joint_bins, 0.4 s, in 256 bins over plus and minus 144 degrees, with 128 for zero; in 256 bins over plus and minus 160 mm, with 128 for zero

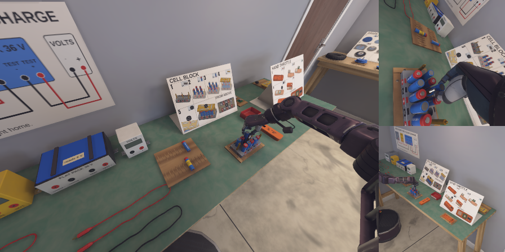R joints 91 43 -104 64 136 -62 -80, 573 -186 86, 7 5 -100, 9 99 6, 6, tips 13 26 104, 13 52 106, 6 38 53, -8 36 47, -18 35 43. Torso joints 652. Base. Camera 132 12 527, 70 12 -70, 17 -99 0

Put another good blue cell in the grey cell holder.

128 128 128 128 128 128 128 0 128 128 128 128 128 128 128 128 128 128 128 128 128 128 128 128 128 128 128
